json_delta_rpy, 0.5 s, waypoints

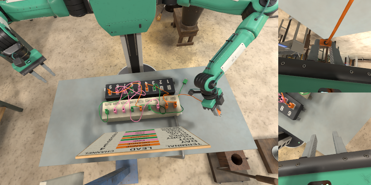R 435 -404 324, 18 19 -97, 69 -72 -1, 38. L 648 417 149, 47 46 -76, -71 70 -1, 24. Camera 818 36 818, -44 -2 -90, 9 99 -7

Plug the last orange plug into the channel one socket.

{"right": {"position": {"x": 0.4, "y": 0.1, "z": 0.5}}, "left": {"position": {"x": -102.2, "y": -79.8, "z": 55.3}, "rotation": {"roll": -22.8, "pitch": 21.1, "yaw": 14.3}, "grip": 0.00}}
